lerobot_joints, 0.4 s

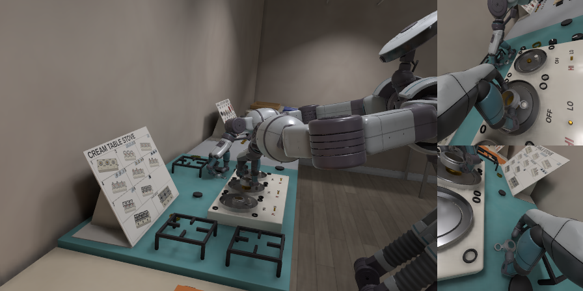R joints 96 43 -79 85 89 -49 -24, 816 -131 15, 1 1 -100, 50 87 2, 25, tips 24 26 133, 25 90 135, 9 54 93. L joints 112 53 -99 119 61 -45 31, 650 79 72, 0 -2 -100, -69 72 -2, 30, tips 23 -23 137, 24 -92 137, 9 -56 78. Torso joints 422. Base. Camera 480 1355 532, 22 -95 -24, -97 -24 8
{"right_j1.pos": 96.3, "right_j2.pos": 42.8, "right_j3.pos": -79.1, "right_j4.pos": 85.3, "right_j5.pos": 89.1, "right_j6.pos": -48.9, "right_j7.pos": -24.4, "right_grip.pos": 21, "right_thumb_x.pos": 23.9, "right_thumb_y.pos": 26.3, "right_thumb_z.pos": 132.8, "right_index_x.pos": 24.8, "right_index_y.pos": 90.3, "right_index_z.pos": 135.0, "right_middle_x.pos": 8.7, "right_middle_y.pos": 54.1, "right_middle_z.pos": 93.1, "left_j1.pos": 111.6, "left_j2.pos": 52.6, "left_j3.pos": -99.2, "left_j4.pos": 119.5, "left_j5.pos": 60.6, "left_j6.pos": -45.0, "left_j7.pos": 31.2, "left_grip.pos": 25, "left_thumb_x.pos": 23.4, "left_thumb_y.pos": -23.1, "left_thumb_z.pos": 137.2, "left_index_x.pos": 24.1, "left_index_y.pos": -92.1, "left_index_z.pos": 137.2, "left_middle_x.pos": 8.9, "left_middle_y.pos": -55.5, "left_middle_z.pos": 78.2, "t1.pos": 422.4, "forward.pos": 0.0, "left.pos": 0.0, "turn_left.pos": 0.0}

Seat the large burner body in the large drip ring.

{"right_j1.pos": 95.5, "right_j2.pos": 42.6, "right_j3.pos": -79.0, "right_j4.pos": 84.8, "right_j5.pos": 88.9, "right_j6.pos": -48.2, "right_j7.pos": -25.0, "right_grip.pos": 22, "right_thumb_x.pos": 23.9, "right_thumb_y.pos": 25.7, "right_thumb_z.pos": 133.4, "right_index_x.pos": 24.3, "right_index_y.pos": 89.9, "right_index_z.pos": 135.4, "right_middle_x.pos": 8.8, "right_middle_y.pos": 54.3, "right_middle_z.pos": 92.9, "left_j1.pos": 110.6, "left_j2.pos": 52.5, "left_j3.pos": -99.3, "left_j4.pos": 119.1, "left_j5.pos": 59.5, "left_j6.pos": -44.4, "left_j7.pos": 31.3, "left_grip.pos": 13, "left_thumb_x.pos": 23.8, "left_thumb_y.pos": -32.0, "left_thumb_z.pos": 135.7, "left_index_x.pos": 25.0, "left_index_y.pos": -83.4, "left_index_z.pos": 134.7, "left_middle_x.pos": 8.9, "left_middle_y.pos": -55.5, "left_middle_z.pos": 78.1, "t1.pos": 422.4, "forward.pos": 0.0, "left.pos": 0.1, "turn_left.pos": 0.0}
